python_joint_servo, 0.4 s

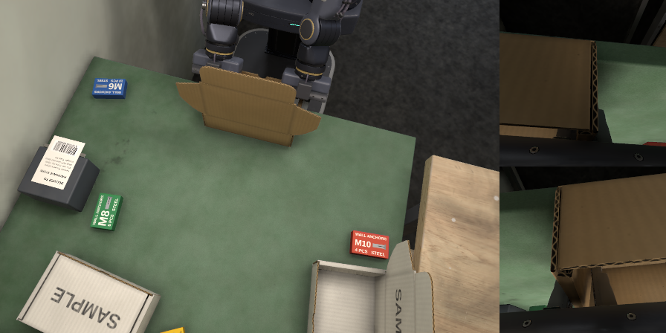R joints -55 49 -45 113 4 0 19, 532 -74 833, 60 1 -80, -1 100 1, 19. L joints -40 40 -34 119 55 -8 -44, 516 136 821, 59 1 -81, -1 100 0, 9. Torso joints 427. Base. Camera 961 142 1629, -34 -9 -93, -28 96 1
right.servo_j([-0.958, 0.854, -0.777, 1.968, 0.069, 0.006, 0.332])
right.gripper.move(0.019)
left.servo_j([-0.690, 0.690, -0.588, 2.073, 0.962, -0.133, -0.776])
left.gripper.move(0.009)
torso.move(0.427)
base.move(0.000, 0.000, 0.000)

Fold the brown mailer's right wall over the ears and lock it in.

right.servo_j([-0.951, 0.856, -0.784, 1.969, 0.064, 0.011, 0.328])
right.gripper.move(0.000)
left.servo_j([-0.638, 0.677, -0.518, 2.085, 0.924, -0.185, -0.759])
left.gripper.move(0.001)
